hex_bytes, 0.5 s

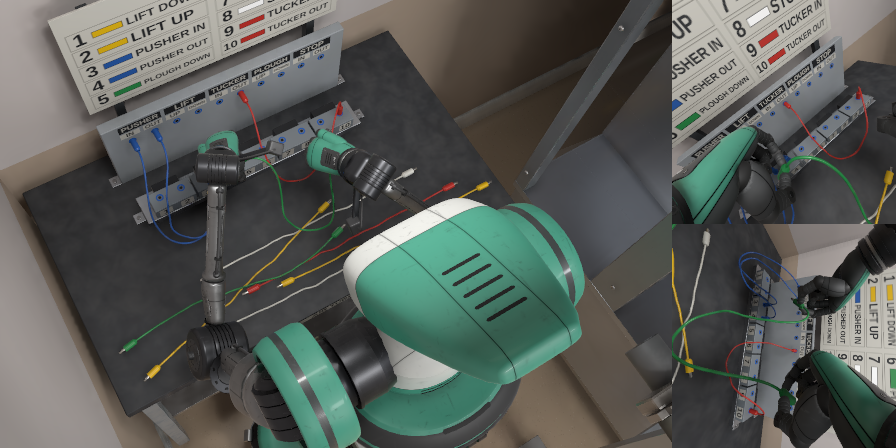R 75 1274 712, 20 75 63, -97 6 24, 0, tips 16 35 106, 18 57 108, 7 45 63, -10 43 56, -22 42 51. L -106 1287 679, 18 98 1, 29 -4 -96, 2, tips 17 -34 107, 19 -58 108, 7 -45 62, -10 -43 55, -22 -42 50. Base. Camera 1492, 6 91 40, 100 -7 0

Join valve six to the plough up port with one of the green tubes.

5F8B3C92B4A287E526FFD800800800800800800800800800800800800800800800BA943182B805C838CCFFF800800800800800800800800800800800800800800800800800800
